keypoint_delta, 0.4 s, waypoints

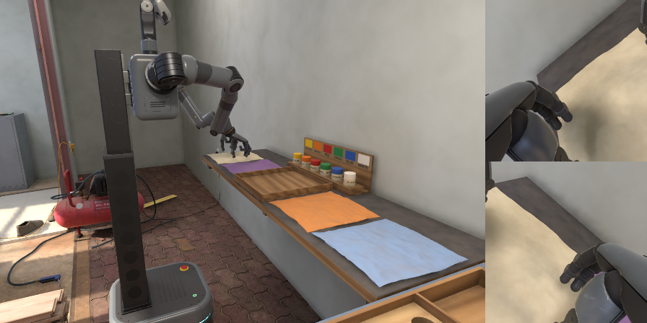R -21 383 1648, 1 100 -1, 93 0 38, 54, tips 16 11 124, 27 82 125, 6 82 125, -13 40 67. L -90 380 1817, 1 100 0, -93 1 -37, 54, tips 17 -12 124, 27 -82 125, 6 -82 125, -13 -40 67. Base. Camera 1218, 0 25 97, 100 1 0

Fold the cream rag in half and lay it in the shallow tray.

R500519500497500499505499502t500500500i500499500m500499500r500500500 L500520501496500497505500501t500500500i500499500r500500500 B500500500
